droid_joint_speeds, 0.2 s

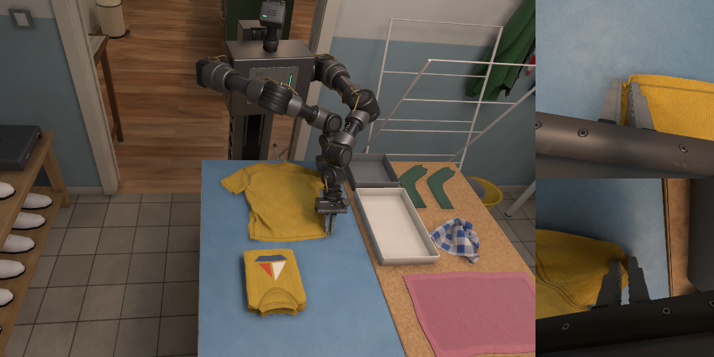R joints 105 -23 -118 74 -50 18 23, 469 183 838, 4 19 -98, 17 97 19, 10. L joints 99 3 -123 65 -47 -2 -33, 726 67 837, 46 -9 -88, -18 -98 1, 10. Torso joints 650. Base. Camera 1455 -510 1889, -67 28 -68, 29 95 11

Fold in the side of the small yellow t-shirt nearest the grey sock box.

[0.00, 0.02, 0.01, 0.01, 0.00, 0.00, 0.00, 0.94, 0.00, -0.02, -0.01, 0.01, 0.01, -0.04, 0.00, 0.93, 0.000, 0.000, 0.000, 0.00]
